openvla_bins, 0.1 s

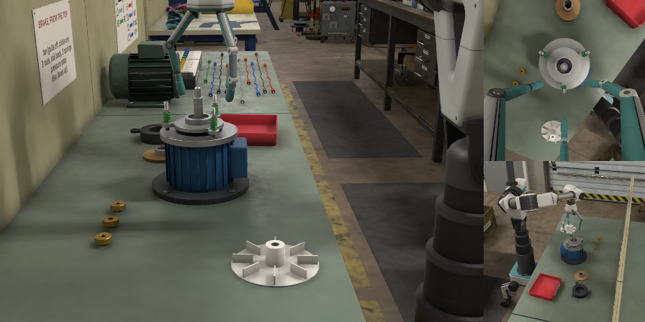R -54 -135 1161, 1 95 32, 100 -1 2, 104, tips 0 -57 199, 51 29 200, -51 29 200. Base. Camera 466, -1 -95 -32

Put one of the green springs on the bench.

128 133 129 128 128 128 122 128 131 128 126 127 128 131 127 128 128 128 128
